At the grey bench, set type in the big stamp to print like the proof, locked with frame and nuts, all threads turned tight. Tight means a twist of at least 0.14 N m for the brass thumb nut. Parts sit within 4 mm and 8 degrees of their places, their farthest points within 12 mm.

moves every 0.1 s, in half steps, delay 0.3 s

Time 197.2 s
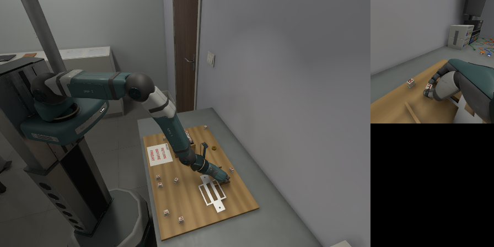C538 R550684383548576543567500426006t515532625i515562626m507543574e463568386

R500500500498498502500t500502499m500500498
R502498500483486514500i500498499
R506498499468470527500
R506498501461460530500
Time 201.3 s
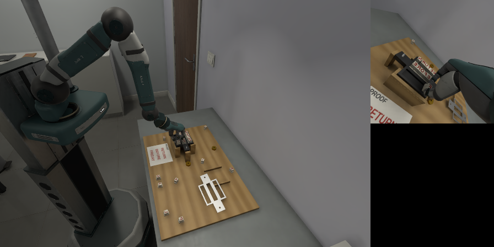C538 R492664423507600495596495529005t515532625i515561625m506543571e447527411

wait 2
R500500498
R502500496
R502500498500500500500t500501500i500499500
Rt500499500i500501500
Rt500497500i500503500
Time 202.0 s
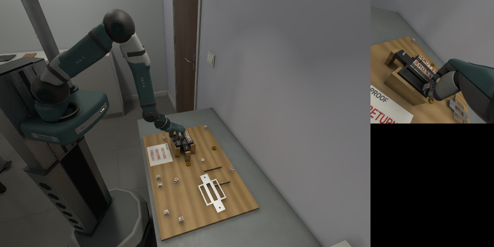C538 R492665423507600495596494529005t515532625i515561625m506543571e447527411

hold
hold
Rm500500501
Rt501500500m500500502
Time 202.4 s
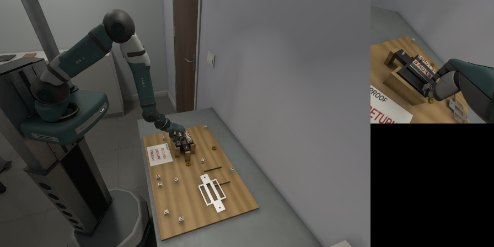C538 R493665423507600495596494529008t515530625i516562626m506543571e447527411

hold
Rt500501500
Rm500500501
hold
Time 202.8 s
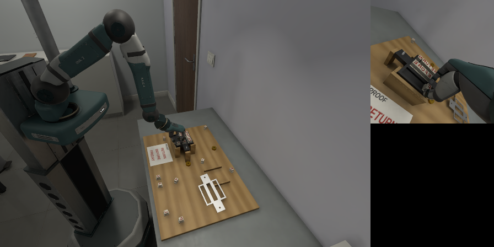C538 R493665423507600495596494529009t515529625i516563626m506543573e447527411

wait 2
R500486498
R508472495t500496500i499504500
R546468482494500501500
R591476463490498499500
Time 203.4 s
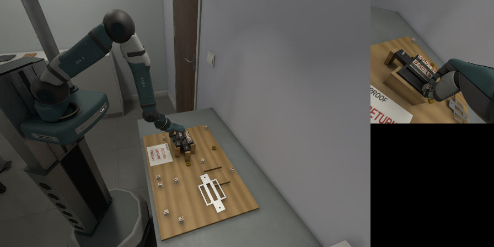C538 R493665423507600495596495529009t515530625i516564626m506543574e447526410

R614496455486496499500i500501500
R618516453486496499500
R614532451486496497500
R612540451486494497500
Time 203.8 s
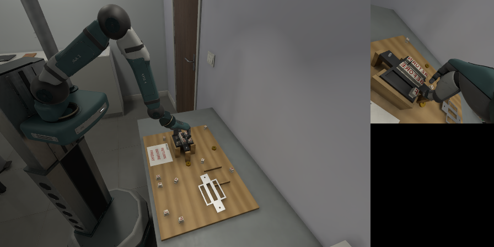C538 R505659418508599490595496529014t515526625i515567626m506543574e447526406

R612546453486492497500
R610546455487492495500
R606546456487492495500
R601542458487492495500
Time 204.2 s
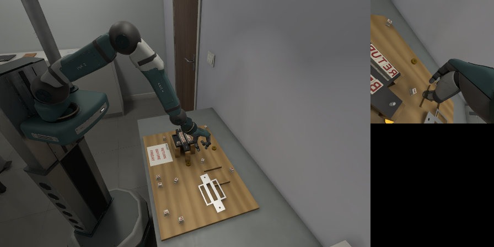C538 R530666408509598480594499534014t515526625i515567626m506543574e456541401

R585536464489492495500
R566530472491494495500
R542522482494496497500
R523516490
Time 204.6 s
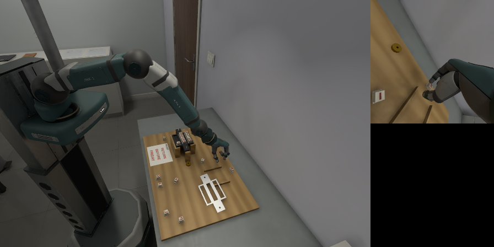C538 R550674399511595473592500538014t515526625i515567626m506543574e461556398

R510508497
R502504500
hold
hold
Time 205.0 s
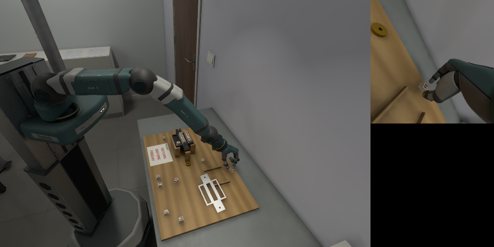C538 R560679395514594469591501541014t515526625i515567626m506543574e464569396

R502508500
R504516500498498498500
R504520500
R502518500498498500500t500506500i500494500
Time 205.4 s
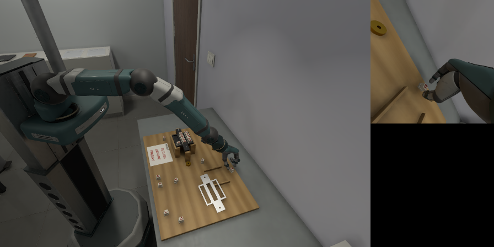C538 R560680395514594469591500541014t515526625i515567626m506543574e464569396

hold
Rt500506500i500494500
R500500500t500506500i500494500
Rt500501499i500498499
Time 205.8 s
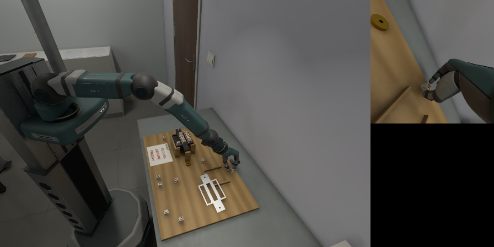C538 R561684395515593468590501543008t515530625i515563626m506543574e464573396

Rt500502499i500497499m500500499
R500500500502504500500m500500498
R502500498519522506500t500504500i500497500
R504500496535544511500
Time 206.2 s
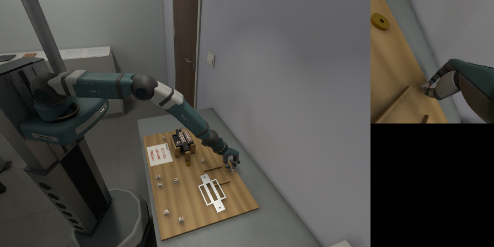C538 R561684395515593468590500543004t515533624i516560625m506543574e464573396

R503502494543556510500t501503500m500500499
R501502494545558508500
R501502494542558502500
R499502494544560496500
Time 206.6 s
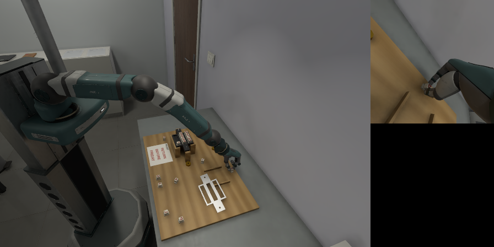C538 R561684395503599486599499517003t514534625i516559626m506543572e464575395

R497504494543560492500
R496504496545558488500
R496504496544556482500
R494506497546552476500
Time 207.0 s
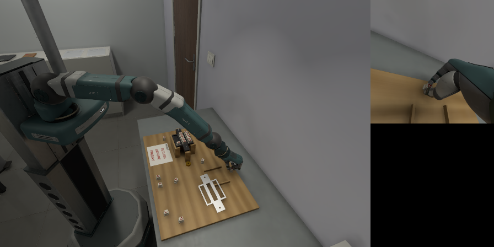C538 R561684395505598517596500473003t515533625i516559626m506544572e464575393

R494508497545548468500
R492508497543542466500t500502499i500498499
R494506499528524477500t500501500i500499500
Rt500499500i500501500
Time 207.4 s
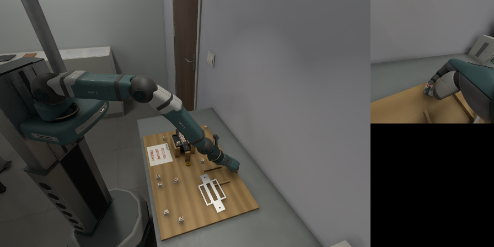C538 R561685395528588539582500442003t515533625i516559626m506544572e464573392

R500500500502502498500t500497500i500503500
Rt500495500i499505500
Rt500492500i499509500m500500501
Rt500495500i500507500m500500502
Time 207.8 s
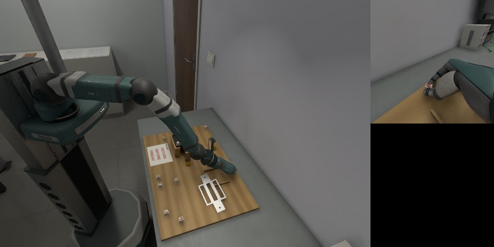C538 R561685395546576547572500430005t515532625i516560626m506544572e464575392

Ri500504499
hold
Rm500500501
hold
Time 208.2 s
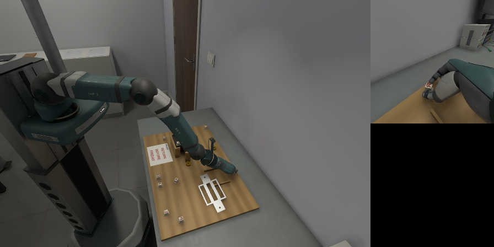C538 R561685395546576547572500430015t515526625i515568626m506544573e464575392

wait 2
R506496503474476521500i500499500
R513490505449452539500
R513484507439438538500
R507488507441430530500
R505492510442426520500
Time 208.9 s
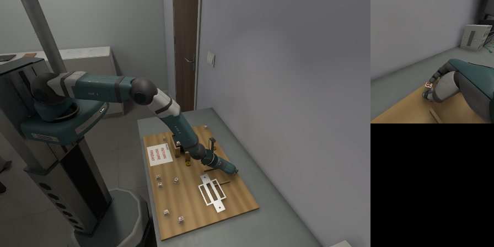C538 R561685395533585541579499439015t515526625i515568625m506544574e464574392

R503494512443424511500
R501496512442422503500
R497500512441422495500
R493502511442426485500
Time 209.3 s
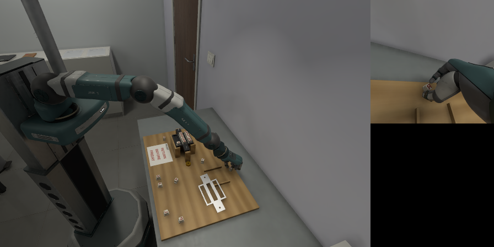C538 R562683396502600508599499486015t515526625i515567625m506544574e464575394

R491504509441428475500
R489508507439434466500
R486510505442444461500t500507499i500496500
R492506503463466471500i501490500
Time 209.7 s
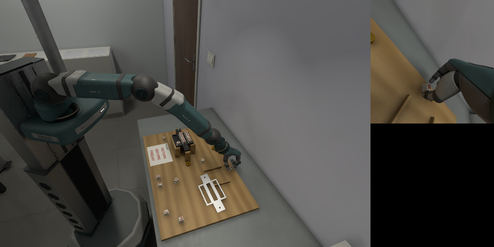C538 R561683397515594469591499541015t515526625i515567625m506544574e464572397

hold
R500500500498498498500t500504500i500496500
Rt500501500
Rm500500499
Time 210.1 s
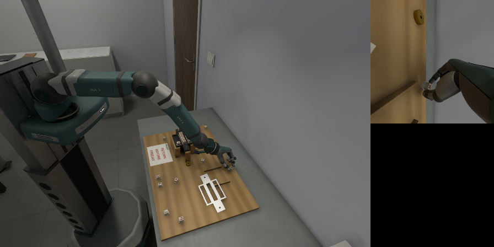C538 R561684397547573451572500569007t515531624i516562625m506544574e464573399

R500500500504502504500m500500498
R502500500522518516500t500503499i500497499
R506498497539536526500m500500498
R508496497549546528500
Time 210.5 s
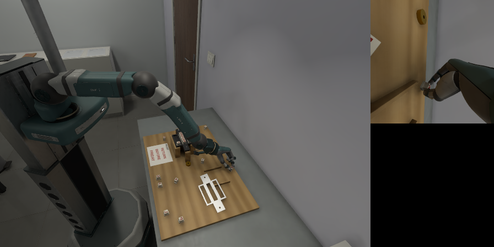C538 R561684397547573451572500569006t515531624i516561626m506544574e464572399

R506498497550552523500
R504498496550554517500
R502500496549556511500t500502500i500498500
R502502496549558505500t500501500i500499500
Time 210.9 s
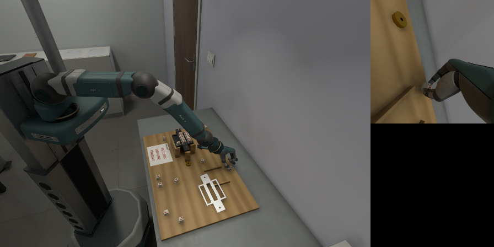C538 R561684397522591465588497547006t515531624i516560625m506544572e464573397

R502500496544554500500t500499500i500501500
R500498498t500497500i500503500
R500494500502504498500t501502500i500497500m500500502
R500496500496494500500t501504499i500496499m500500501
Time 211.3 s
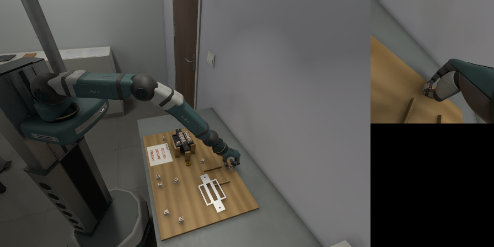C538 R561684397506600495600494506006t514531624i515560626m506544572e464574395

R494494503
R463474516500496500500m500500499
R431448531500494500500t500503500
R407440539500494500500
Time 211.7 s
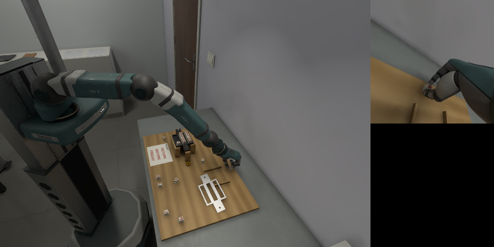C538 R561684398507600499600493500006t515531624i515560626m506544573e464573395

R400446544500492500500m500500499
R400452546500492500500
R398452546500492502500
R396452546500490502500
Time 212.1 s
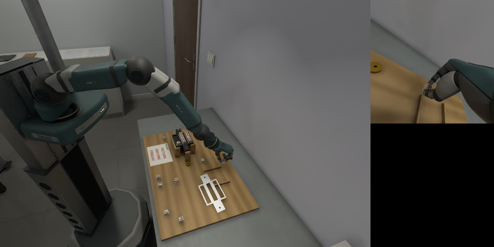C538 R546674404507600499600493503006t515531625i516560625m506544572e460550399

R398452548500490502500
R398454548500488502500
R398456548500488502500
R398468546500488502500
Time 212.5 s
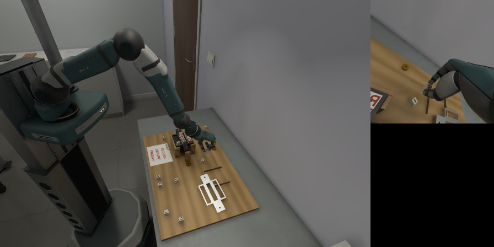C538 R524664413508600500599492510006t515531625i516560625m506544571e452533404

R402484545500486502500
R414500542500488502500
R429510535500490502500
R458522520
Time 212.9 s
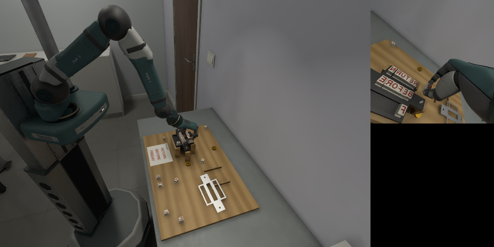C538 R503656422508600500598493518006t515531625i516560625m506544571e443521409

R485528509500498500500
R498526504
R502518502
hold
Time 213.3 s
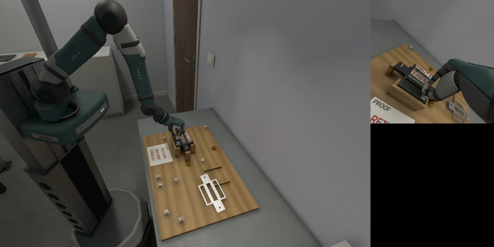C538 R491659428507600501597493524006t515531625i516560625m506544571e444523412

R500502500500500500500
hold
hold
R504504496497498506500
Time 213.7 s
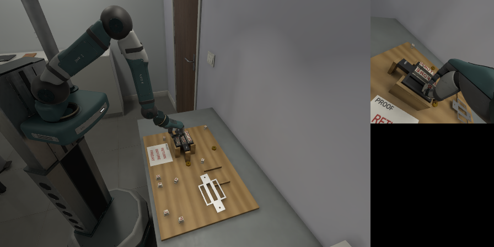C538 R491662428507600501597493524006t515531625i516560625m506544571e445525413

R507508491493496511500
R507512491
R502514496498500502500
R500510498
hold
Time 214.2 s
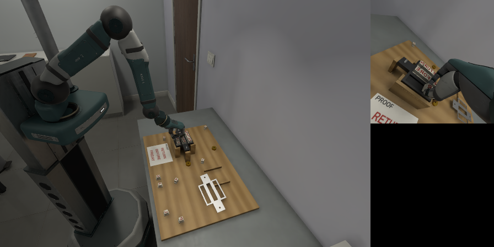C538 R492663427503600498597498526006t515531625i516560625m506544571e446525412

hold
hold
hold
Rt500502499i500499500
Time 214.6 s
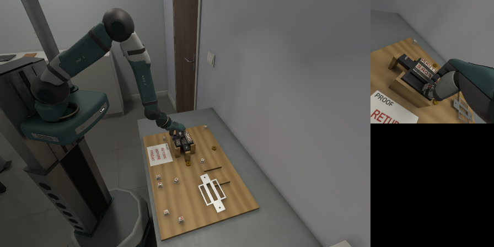C538 R492665426502600498597499526006t515531625i516560625m506544571e446527412

R498498498t500501500
Rt500499500i500501500
Rt500497500i500502500
hold
hold
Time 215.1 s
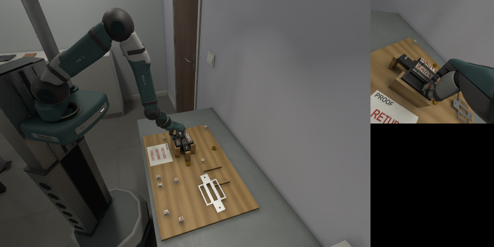C538 R492665426502600498597498526007t515530625i516560626m506544571e446526412

Rt501500500m500500501
R500498500t500501500i499501500m500500502
R500486500
R506472495502504502500t500498500i500505500
R544468472510522503500m500500501
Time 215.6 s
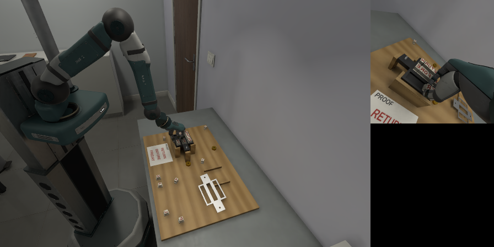C538 R492665426502600498597499526010t515528625i516562626m506544572e446526412

R585474446518542504500i500504500
R606496432524550504500
R604520432524550500500
R585552442522542498500
